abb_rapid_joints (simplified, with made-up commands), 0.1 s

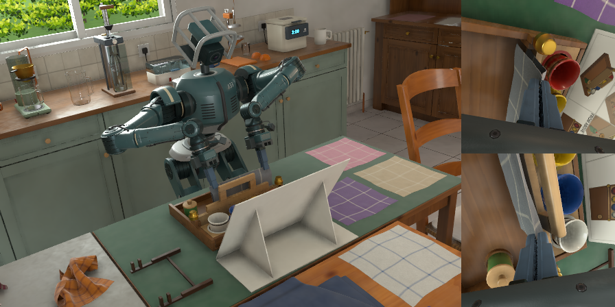R joints 84 63 -76 111 -104 81 -43, 502 -279 143, 39 5 -92, 92 0 39, 2. L joints 114 2 -111 86 -87 66 -6, 506 -64 143, 38 -5 -92, 92 1 38, 2. Torso joints 302. Base. Camera 1778 -971 901, -78 47 -41, 55 83 -9
T_ROB_R: MoveAbsJ [84.5,63.0,-76.2,111.1,-103.8,81.4,-42.6], v10, fine, tool0;
T_ROB_R: g_MoveTo 1.9;
T_ROB_L: MoveAbsJ [113.6,2.3,-111.4,86.5,-87.0,65.6,-6.4], v10, fine, tool0;
T_ROB_L: g_MoveTo 1.9;
Set_torso [302.2];
Set_base [0.0,0.0,0.0];

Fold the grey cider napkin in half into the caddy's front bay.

T_ROB_R: MoveAbsJ [84.4,62.9,-76.2,110.8,-104.0,81.3,-42.7], v30, fine, tool0;
T_ROB_R: g_MoveTo 0.4;
T_ROB_L: MoveAbsJ [113.6,2.1,-111.7,86.4,-87.4,65.6,-6.2], v30, fine, tool0;
T_ROB_L: g_MoveTo 0.8;
Set_base [0.0,-0.2,0.0];
